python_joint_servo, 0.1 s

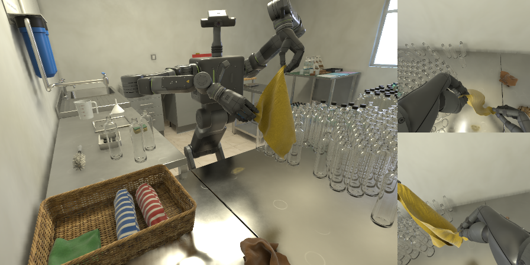R joints 89 64 -87 117 61 -35 98, 507 -136 367, 16 78 -60, 98 -19 2, 0, tips 13 44 125, 22 49 125, 1 50 126, -13 47 122, -28 49 110. L joints 128 10 -101 70 105 -87 105, 518 -26 515, -4 -43 -90, -75 -58 32, 0, tips 16 -49 121, 22 -56 126, 4 -53 124, -12 -49 122, -27 -51 109. Torso joints 362. Base. Camera 1111 -640 604, -84 38 -38, 43 90 -4
right.servo_j([1.557, 1.110, -1.521, 2.049, 1.061, -0.609, 1.718])
right.gripper.move(0.000)
right.move_thumb(0.013, 0.044, 0.125)
right.move_index(0.022, 0.049, 0.125)
right.move_middle(0.001, 0.050, 0.126)
right.move_ring(-0.013, 0.047, 0.122)
right.move_little(-0.028, 0.049, 0.110)
left.servo_j([2.230, 0.168, -1.756, 1.221, 1.825, -1.515, 1.841])
left.gripper.move(0.000)
left.move_thumb(0.016, -0.049, 0.121)
left.move_index(0.022, -0.056, 0.126)
left.move_middle(0.004, -0.053, 0.124)
left.move_ring(-0.012, -0.049, 0.122)
left.move_little(-0.027, -0.051, 0.109)
torso.move(0.362)
base.move(0.000, 0.000, 0.000)

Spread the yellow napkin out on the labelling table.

right.servo_j([1.607, 1.098, -1.557, 2.013, 1.137, -0.656, 1.594])
right.move_thumb(0.019, 0.079, 0.108)
right.move_index(0.019, 0.031, 0.117)
right.move_middle(0.005, 0.038, 0.120)
right.move_ring(-0.013, 0.048, 0.122)
right.move_little(-0.028, 0.049, 0.109)
left.servo_j([2.194, 0.191, -1.753, 1.255, 1.793, -1.475, 1.710])
left.move_thumb(0.018, -0.069, 0.110)
left.move_index(0.020, -0.037, 0.118)
left.move_middle(0.005, -0.048, 0.122)
